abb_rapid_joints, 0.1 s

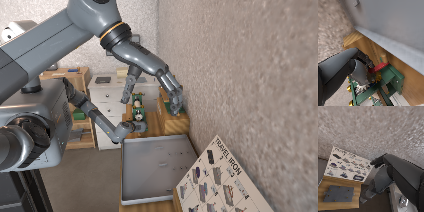R joints 38 122 11 120 110 -97 62, 413 -330 589, 0 0 -100, 91 -42 0, 96, tips 17 -13 122, 29 106 123, 6 107 125, -18 107 121. L joints 6 59 -53 111 -29 -89 26, 465 400 78, 7 96 -29, -98 12 18, 16, tips 16 -31 123, 25 -63 125, 6 -63 124, -14 -43 56. Torso joints 755. Base. Camera 344 -728 775, 20 88 -44, 98 -22 1
T_ROB_R: MoveAbsJ [38.0,121.5,11.2,119.7,110.4,-96.8,61.8], vmax, fine, tool0;
T_ROB_R: g_MoveTo 96.0;
T_ROB_R: Set_thumb [16.8,-12.7,121.9];
T_ROB_R: Set_index [29.1,106.0,123.5];
T_ROB_R: Set_middle [5.6,107.0,124.6];
T_ROB_R: Set_ring [-18.0,106.8,121.1];
T_ROB_L: MoveAbsJ [5.6,59.0,-52.6,111.0,-28.9,-88.8,26.2], vmax, fine, tool0;
T_ROB_L: g_MoveTo 16.0;
T_ROB_L: Set_thumb [15.9,-30.7,122.8];
T_ROB_L: Set_index [25.0,-63.0,124.7];
T_ROB_L: Set_middle [5.6,-63.4,124.3];
T_ROB_L: Set_ring [-13.6,-43.5,56.1];
Set_torso [755.4];
Set_base [0.0,0.0,0.0];

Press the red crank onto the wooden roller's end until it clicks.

T_ROB_R: MoveAbsJ [38.1,121.4,11.1,119.7,110.4,-96.9,61.8], vmax, fine, tool0;
T_ROB_L: MoveAbsJ [5.5,59.2,-52.4,110.9,-28.8,-88.5,26.3], vmax, fine, tool0;
T_ROB_L: g_MoveTo 1.0;
T_ROB_L: Set_thumb [22.8,-70.4,102.8];
T_ROB_L: Set_index [23.0,-39.5,114.7];
T_ROB_L: Set_middle [5.6,-42.8,113.2];
T_ROB_L: Set_ring [-13.5,-43.1,56.1];
